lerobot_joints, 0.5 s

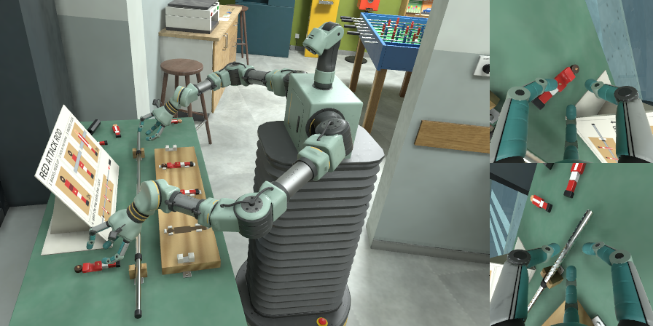R joints 73 60 -87 92 63 -49 -123, 654 -382 876, 70 6 -71, -71 -6 -70, 41, tips 0 -29 146, 25 14 147, -25 14 147. L joints 70 42 -75 77 62 -66 -112, 727 333 879, 67 8 -74, 73 8 68, 50, tips 0 33 147, 29 -17 147, -28 -17 147. Torso joints 341. Base. Camera 485 1179 1695, -15 -84 -53, -99 14 6
{"right_j1.pos": 73.1, "right_j2.pos": 60.0, "right_j3.pos": -87.0, "right_j4.pos": 92.4, "right_j5.pos": 63.3, "right_j6.pos": -48.6, "right_j7.pos": -122.8, "right_grip.pos": 29, "right_thumb_x.pos": 0.0, "right_thumb_y.pos": -28.8, "right_thumb_z.pos": 146.4, "right_index_x.pos": 25.0, "right_index_y.pos": 14.0, "right_index_z.pos": 146.8, "right_middle_x.pos": -24.8, "right_middle_y.pos": 14.2, "right_middle_z.pos": 146.6, "left_j1.pos": 70.0, "left_j2.pos": 42.4, "left_j3.pos": -74.9, "left_j4.pos": 77.1, "left_j5.pos": 62.3, "left_j6.pos": -66.5, "left_j7.pos": -112.2, "left_grip.pos": 35, "left_thumb_x.pos": 0.0, "left_thumb_y.pos": 32.7, "left_thumb_z.pos": 146.7, "left_index_x.pos": 28.5, "left_index_y.pos": -16.6, "left_index_z.pos": 146.8, "left_middle_x.pos": -28.4, "left_middle_y.pos": -16.7, "left_middle_z.pos": 146.9, "t1.pos": 340.7, "forward.pos": 0.0, "left.pos": 0.0, "turn_left.pos": 0.0}

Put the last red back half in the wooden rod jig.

{"right_j1.pos": 73.1, "right_j2.pos": 60.0, "right_j3.pos": -87.0, "right_j4.pos": 92.4, "right_j5.pos": 63.3, "right_j6.pos": -48.6, "right_j7.pos": -122.8, "right_grip.pos": 29, "right_thumb_x.pos": 0.0, "right_thumb_y.pos": -29.0, "right_thumb_z.pos": 147.0, "right_index_x.pos": 25.4, "right_index_y.pos": 14.1, "right_index_z.pos": 146.9, "right_middle_x.pos": -25.4, "right_middle_y.pos": 14.1, "right_middle_z.pos": 146.9, "left_j1.pos": 69.2, "left_j2.pos": 41.7, "left_j3.pos": -74.9, "left_j4.pos": 73.9, "left_j5.pos": 61.2, "left_j6.pos": -63.8, "left_j7.pos": -114.1, "left_grip.pos": 35, "left_thumb_x.pos": 0.0, "left_thumb_y.pos": 31.9, "left_thumb_z.pos": 146.7, "left_index_x.pos": 27.9, "left_index_y.pos": -16.7, "left_index_z.pos": 146.9, "left_middle_x.pos": -28.7, "left_middle_y.pos": -16.4, "left_middle_z.pos": 146.9, "t1.pos": 340.7, "forward.pos": 0.0, "left.pos": 0.2, "turn_left.pos": 0.0}
